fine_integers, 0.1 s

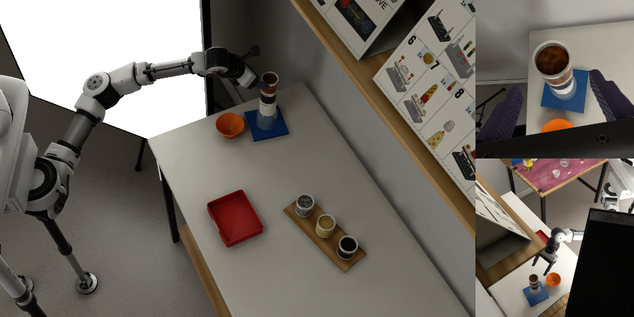R 852 415 284, 55 36 -75, 55 -83 0, 76. Base. Camera 751 -812 1678, 2 55 -83, 100 -2 1
85176,41525,28445,-26469,-7964,-10003,7595,0,0,0

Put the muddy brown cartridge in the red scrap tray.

85642,41805,28179,-26407,-7957,-10073,7595,0,1,0
